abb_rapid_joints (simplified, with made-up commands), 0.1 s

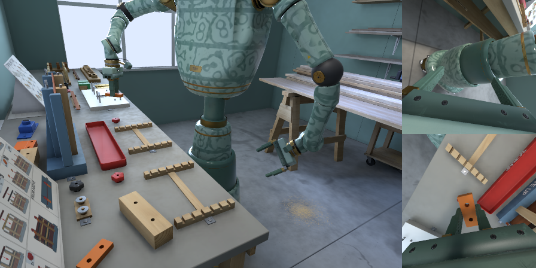R joints 19 81 -58 121 76 -70 -58, 273 -385 960, 5 2 -100, 84 53 6, 29. L joints 1 46 -111 57 -112 -62 38, -7 276 739, 30 -72 -62, -45 -68 58, 110. Torso joints 500. Base. Camera 898 647 1258, -72 -58 -39, -64 77 4
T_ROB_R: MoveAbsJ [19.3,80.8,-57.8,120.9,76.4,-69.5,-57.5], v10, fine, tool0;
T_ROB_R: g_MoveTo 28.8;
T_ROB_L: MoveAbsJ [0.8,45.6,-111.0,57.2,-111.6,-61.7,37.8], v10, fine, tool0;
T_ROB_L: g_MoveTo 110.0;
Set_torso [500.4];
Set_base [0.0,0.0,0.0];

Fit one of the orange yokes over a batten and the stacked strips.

T_ROB_R: MoveAbsJ [26.0,79.2,-54.3,119.4,86.2,-78.9,-62.0], v400, fine, tool0;
T_ROB_R: g_MoveTo 0.2;
